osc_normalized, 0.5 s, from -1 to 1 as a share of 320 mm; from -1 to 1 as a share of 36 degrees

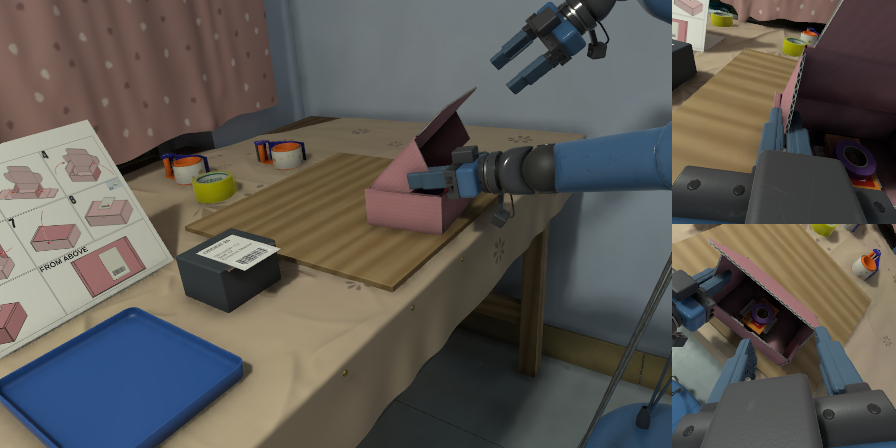R 423 -28 263, 69 37 -62, 70 -53 48, 62. L 500 156 111, 97 18 -17, 18 -98 0, 6. Base. Camera -15 880 434, 65 -64 -41, -73 -67 -11

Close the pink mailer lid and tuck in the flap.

[0.318, 0.123, 0.101, -0.519, 0.343, 0.336, -0.33, 0.000, 0.000, 0.000, 0.000, 0.000, 0.000, 1.00, 0.000, 0.000, 0.000]
